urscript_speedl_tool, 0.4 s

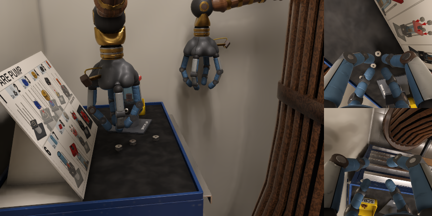R 144 278 1160, 0 100 0, -43 0 -90, 62, tips 0 -40 179, 41 0 179, -1 41 178, -40 0 179. L -129 299 795, 1 100 0, -95 1 -30, 30, tips 0 25 179, 25 0 178, 0 -24 179, -24 0 179. Base. Camera 382, -1 31 95, 100 2 0

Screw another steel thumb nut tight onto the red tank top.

speedl(in_tool([-0.001, -0.001, 0.000, 0.00, 0.00, 0.00]), a=5) # right
rq_move(174) # right
set_thumb([0.000, 0.000, 0.000]) # right
set_index([0.000, 0.000, 0.000]) # right
set_middle([0.000, 0.000, 0.000]) # right
set_ring([0.000, 0.000, 0.000]) # right
speedl(in_tool([0.006, 0.002, 0.096, 0.00, 0.00, -0.14]), a=5) # left
rq_move(216) # left
set_thumb([0.000, 0.000, 0.000]) # left
set_index([0.000, 0.000, 0.000]) # left
set_middle([0.000, 0.000, 0.000]) # left
set_ring([0.000, 0.000, 0.000]) # left
set_base([0.000, 0.000, 0.000])
